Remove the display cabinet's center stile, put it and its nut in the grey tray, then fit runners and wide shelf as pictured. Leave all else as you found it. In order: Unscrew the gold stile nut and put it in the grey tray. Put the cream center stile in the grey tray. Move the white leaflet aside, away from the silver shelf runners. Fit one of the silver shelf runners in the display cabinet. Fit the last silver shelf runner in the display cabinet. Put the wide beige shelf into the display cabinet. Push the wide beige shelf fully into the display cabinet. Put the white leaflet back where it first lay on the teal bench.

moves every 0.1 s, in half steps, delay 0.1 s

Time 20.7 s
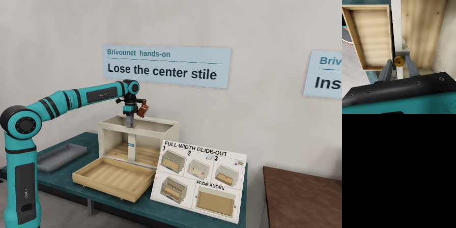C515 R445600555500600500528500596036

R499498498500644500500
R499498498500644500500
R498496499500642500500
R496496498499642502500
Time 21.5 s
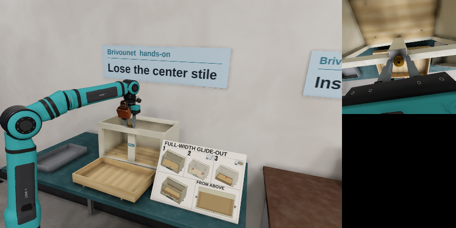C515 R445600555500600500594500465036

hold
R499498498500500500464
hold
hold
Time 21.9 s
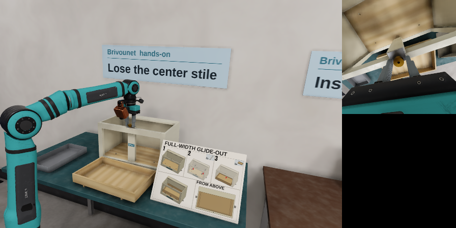C515 R445601555500600500588500452032

hold
R499498498500474500500
R499498498500430500500
R499498498500390500500
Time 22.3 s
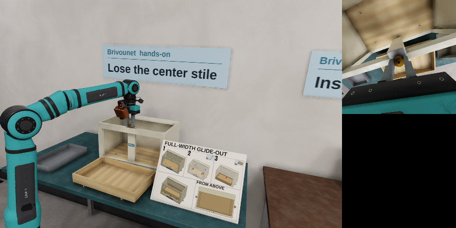C515 R445601555500600500591500458026

R499498498500366500500
R498498498500360500500
R498498498500358500500
R497498497500358500500
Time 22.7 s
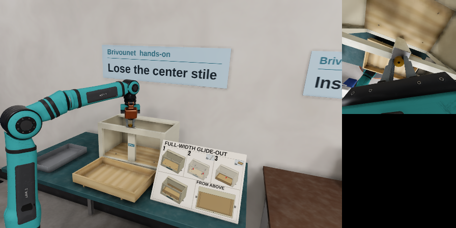C515 R445600555500600500595500531026

R496498498500358500500
R497498498500358500500
R497498497500358500500
R496498498500358500500
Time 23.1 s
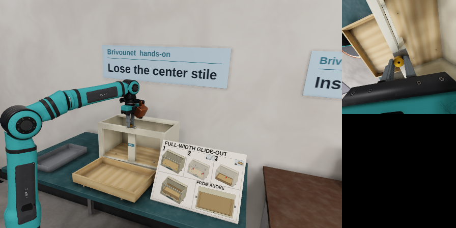C515 R445600555500600500541500591026

R497498497500358500500
R496498496500358500500
R496498496500356500500
R495498494500356500500
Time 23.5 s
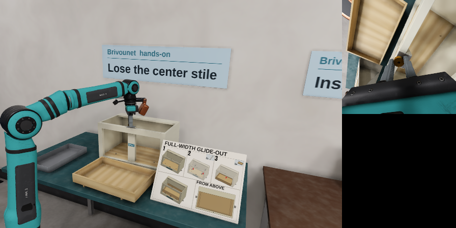C515 R445600555501600500451500587026

R496498495500358500500
R497498495499358502500
R496498495498358501500
R497498495498358501500
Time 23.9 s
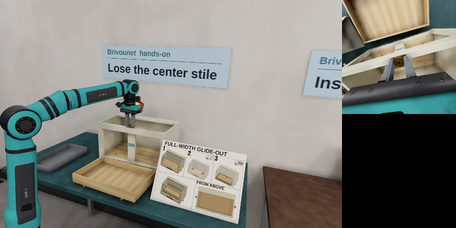C515 R445600555500600500406500533026

R497498495500358500500
R498498494500358500500
R497498493498358500500
R498498495498358499500
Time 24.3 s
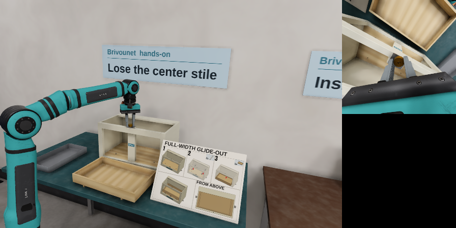C515 R445600555500600501412500453026

R499498494498358499500
R499498496499358499500
R500498496499358498500
R499498496500358500500
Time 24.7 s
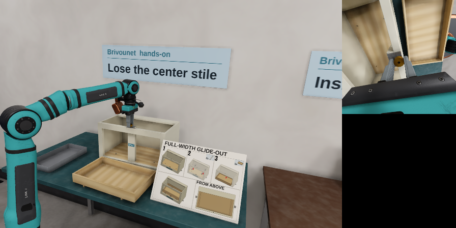C515 R445600555500600501475501403026

R499498496500358500500
R500498496500382500500
R499498496500426500500
hold
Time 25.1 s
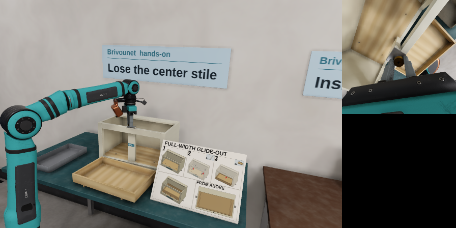C515 R445600555499600500553501415026

hold
hold
hold
R499498497500500500514
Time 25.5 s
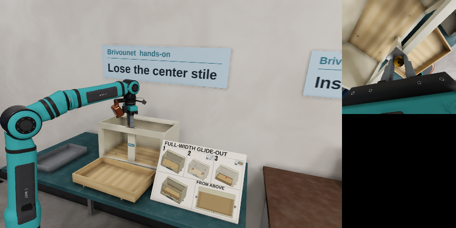C515 R445600555499600500556500417026

R499498497500500500510
hold
hold
R497498498501526498500
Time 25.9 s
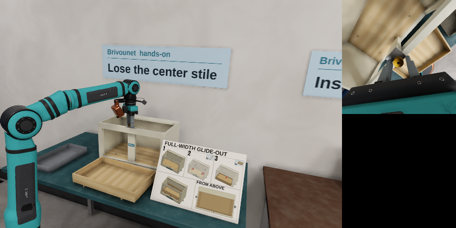C515 R445600555499600500556500417036

R497498498501570498500
R497498498500612500500
R498498499500634500500
R498498499500640500500
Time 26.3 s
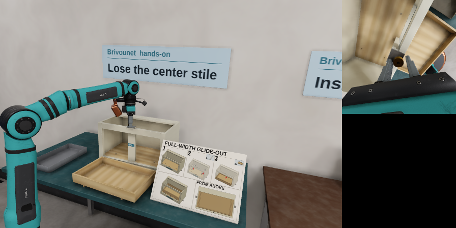C515 R445600555500600500519500402036

R498498498500642500500
R496496498500642500500
R497496497500642500500
R497496499500642500500
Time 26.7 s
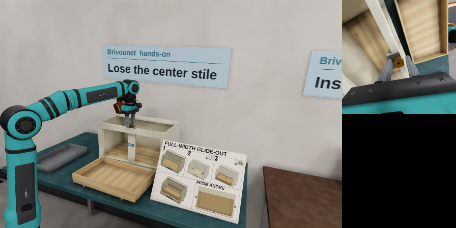C515 R445601555500600500441500420036

R497498497500642500500
R498498499500642500500
R499498497501642498500
R498498498500642498500
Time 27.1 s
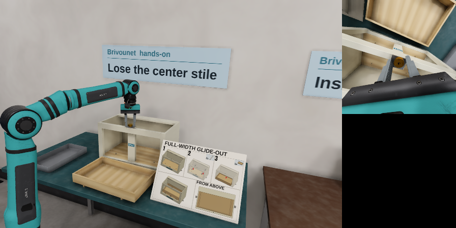C515 R445601555500600500401500489036

R496498498500642498500
R496496499500642500500
R497496499500642500500
R499496498500644500500
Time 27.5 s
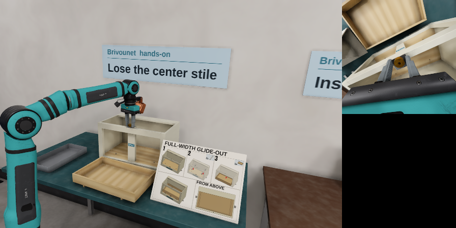C515 R445600555500600500432500573036

R497498497500644500500
R497498498500642500500
R496498499500642500500
R498498498498642500500
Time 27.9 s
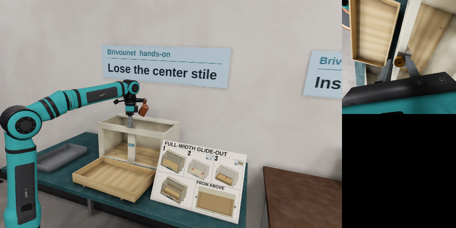C515 R445601555500600500498500600036

R498498498498642498500
R498496499498642499500
R497496499499642498500
R497496500500642500500
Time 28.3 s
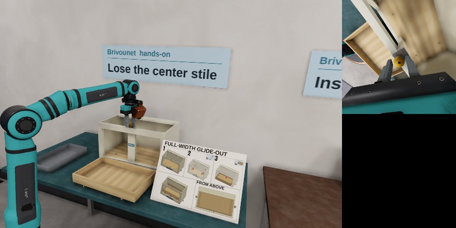C515 R445600555500600500579500561036

R498498499500642500500
R496498498500642500500
R497498497500642500500
R498498498500618500500
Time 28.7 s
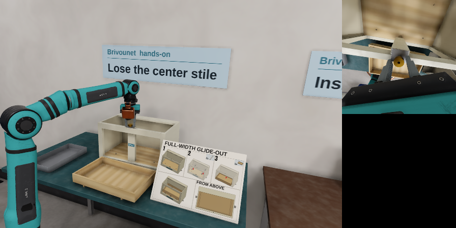C515 R445601555500600500600500493036

R498498498500574500500
hold
hold
R496496497500500500464
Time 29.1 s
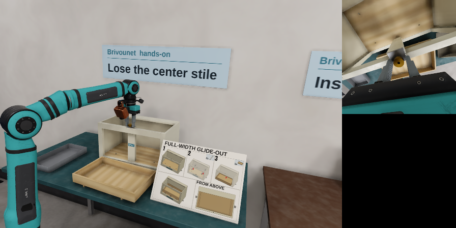C515 R445601555500600500588500452036

hold
hold
hold
R499496498500476500500
R499496498500432500500
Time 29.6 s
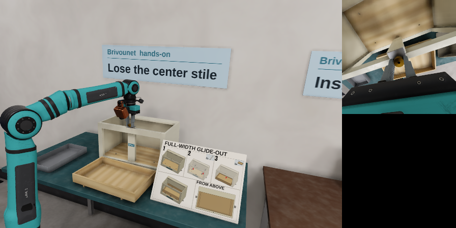C515 R445601555500600500588500452025

R499496498500390500500
R499496498502366499500
R498498498502358500500
R498498498500358500500
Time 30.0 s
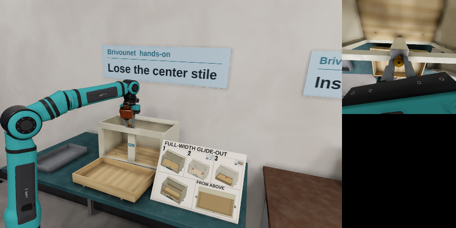C515 R445601555500600500600500501025

R497498497500358500500
R496498498500358500500
R497498498500358500500
R497498497500358500500
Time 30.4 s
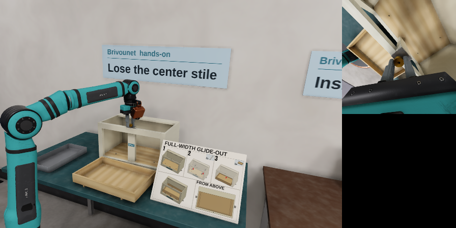C515 R445600555500600500559500581025

R496498498500358500500
R497498497500358500500
R498498496500358500500
R496498496500358500500
